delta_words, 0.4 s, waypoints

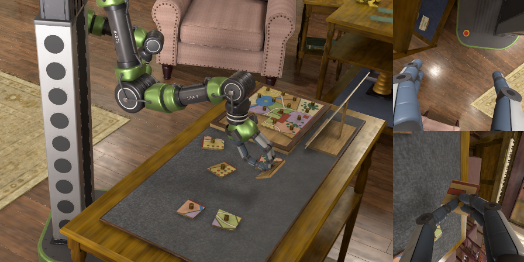R 247 913 1337, 61 71 -34, 65 -70 -30, 2, tips 0 -9 146, 12 10 147, -12 11 147. L -141 1087 2023, 16 99 -1, -99 16 4, 126, tips 0 75 145, 12 -74 147, -12 -74 147. Base. Camera 1826, 3 52 85, 100 -6 0

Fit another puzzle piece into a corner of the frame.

R right 35 down 5 away 115 tipaway 29 cw 20 tipright 4 close 2t500503498i500498500m500497499 L tipaway 0 B500500500
